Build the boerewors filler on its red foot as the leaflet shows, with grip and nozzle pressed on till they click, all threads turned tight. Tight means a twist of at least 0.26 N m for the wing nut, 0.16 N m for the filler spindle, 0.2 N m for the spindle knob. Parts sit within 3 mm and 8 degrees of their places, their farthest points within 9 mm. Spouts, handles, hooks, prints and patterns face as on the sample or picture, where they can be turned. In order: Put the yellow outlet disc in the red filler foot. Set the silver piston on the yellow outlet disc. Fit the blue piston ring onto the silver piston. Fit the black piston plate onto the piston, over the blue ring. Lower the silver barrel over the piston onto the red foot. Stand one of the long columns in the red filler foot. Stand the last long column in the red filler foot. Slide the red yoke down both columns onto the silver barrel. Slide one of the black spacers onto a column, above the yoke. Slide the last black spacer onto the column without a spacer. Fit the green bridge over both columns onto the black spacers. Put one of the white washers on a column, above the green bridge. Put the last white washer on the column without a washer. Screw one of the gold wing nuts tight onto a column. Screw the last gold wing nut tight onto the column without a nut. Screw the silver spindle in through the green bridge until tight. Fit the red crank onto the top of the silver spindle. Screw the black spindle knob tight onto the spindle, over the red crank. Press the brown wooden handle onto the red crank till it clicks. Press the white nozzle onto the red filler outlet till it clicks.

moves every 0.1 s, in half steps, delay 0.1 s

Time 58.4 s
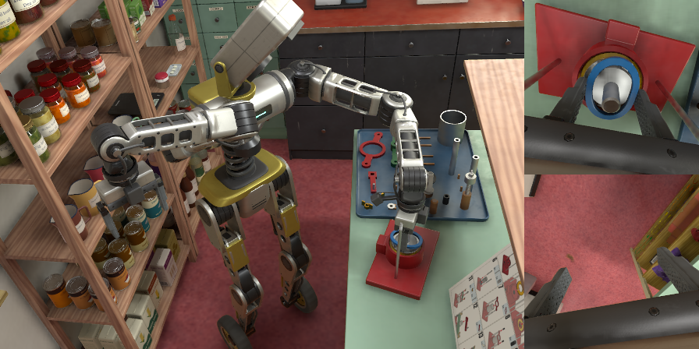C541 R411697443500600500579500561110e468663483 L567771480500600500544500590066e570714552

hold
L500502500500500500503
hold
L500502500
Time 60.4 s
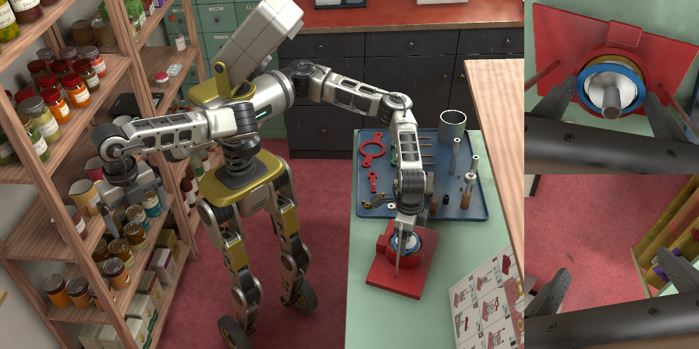C541 R411697443500600500579500561110e468663483 L567773480500600500544500590085e570714552

L494432511500500500496
L487412525500500500500
L479414548
L476430568500500500496
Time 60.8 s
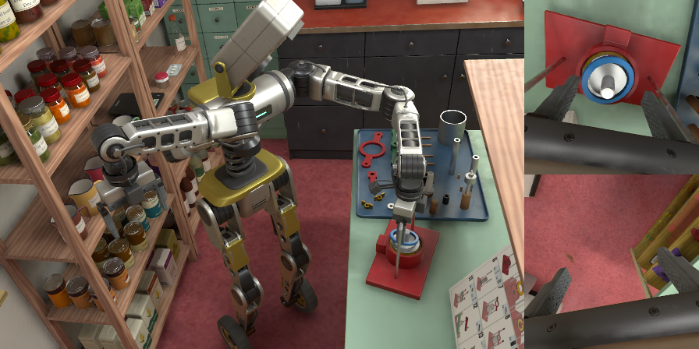C541 R411697443500600500579500561110e468663483 L566759483500600500544500590080e572709555

L493454583
L515478593501500502496e530486587
L535502596
L548518595503500501495
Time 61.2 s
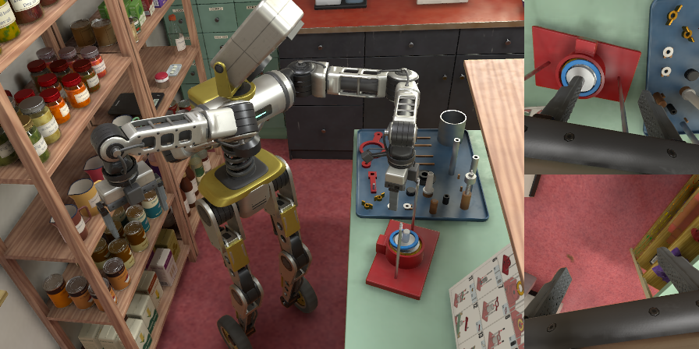C541 R411697443500600500579500561110e467663483 L564748500500600500544500590072e579704571

L554524593
L555524590502500499496
L555522590500500500500
L555522590500500500496
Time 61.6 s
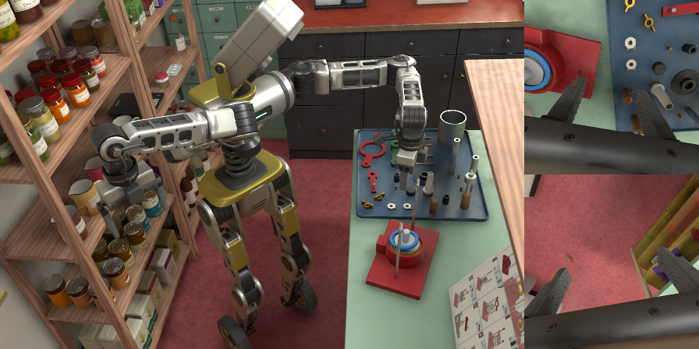C541 R411697443500600500579500561110e467663483 L576753521500600500544500590063e581706592

L554522588
L554522588502500499496
L554524588
L553530586500500500497
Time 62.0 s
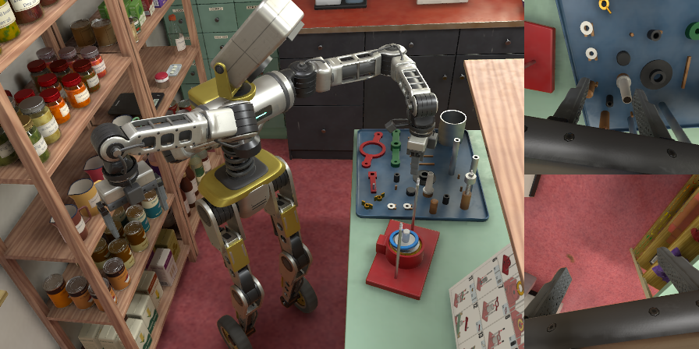C541 R411697443500600500579500561110e467663483 L588758541500600500544500590055e577706612

L547544576
L538558565
L527570545
L518574527
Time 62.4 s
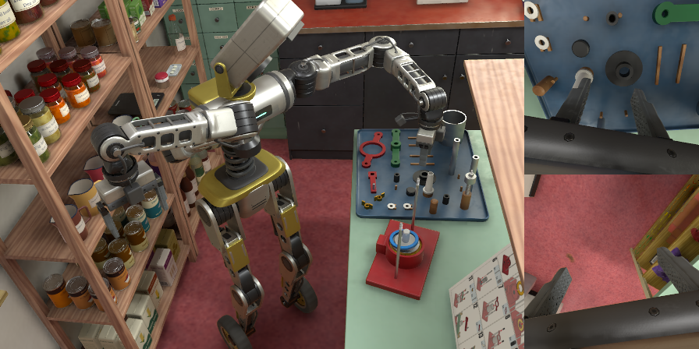C541 R411697443500600500579500561110e467663483 L598767558500600500544500590052e572706625

L508566514
L502550504
L500526500
L500508500
